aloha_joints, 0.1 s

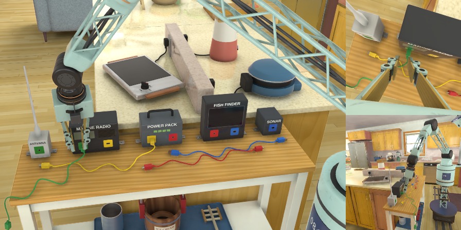R joints 29 53 89 -25 31 74, 802 -508 91, 3 -26 -96, -99 -13 0, 28. Torso joints 236. Base. Camera 694 669 916, -17 -83 -53, -98 19 1
[0.503, 0.922, 1.560, -0.433, 0.540, 1.299, 0.16, 0.236, 0.000, 0.000, 0.000]

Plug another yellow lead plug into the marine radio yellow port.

[0.500, 0.911, 1.569, -0.355, 0.480, 0.982, 0.16, 0.236, 0.000, 0.000, -0.001]
